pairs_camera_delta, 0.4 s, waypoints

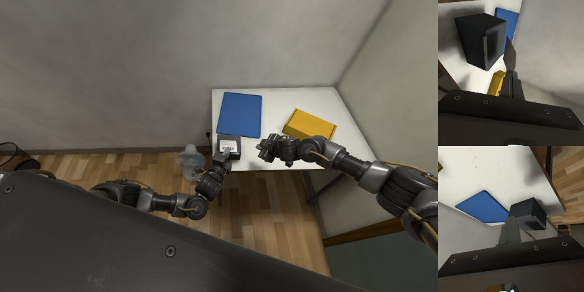R 181 5 827, -29 -3 96, -51 85 -12, 0. L 38 22 798, 37 -60 71, 1 -76 -65, 0. Base. Head 18 56. Camera 825, 0 -56 -83

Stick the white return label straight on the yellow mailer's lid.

R: position x=+0 y=+0 z=+0 grip=+1 | L: position x=-1 y=-3 z=-7 rotation rx=+0.2 ry=+0.1 rz=-0.1 grip=-1 | base forward=+0 left=+0 turn_left=+0.0 | head pan=-0.2 tilt=+0.0
